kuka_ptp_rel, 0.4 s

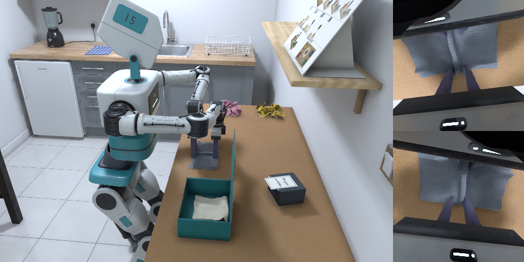R joints 87 -3 -98 78 89 -81 -100, 425 82 814, 0 0 -100, -1 100 0, 31. L joints 90 29 -104 125 82 -79 97, 314 82 815, 0 0 -100, 0 -100 0, 32. Torso joints 311. Base. Camera 458 -1298 1673, -8 88 -47, 100 10 0

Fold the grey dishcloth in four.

R: PTP_REL {A1 -0.07, A2 0.00, A3 -0.08, A4 0.07, A5 -0.14, A6 0.09, A7 0.10}
R: GRIP(27.8)
L: PTP_REL {A1 0.02, A2 0.11, A3 -0.06, A4 0.31, A5 -0.23, A6 0.00, A7 0.23}
L: GRIP(27.9)
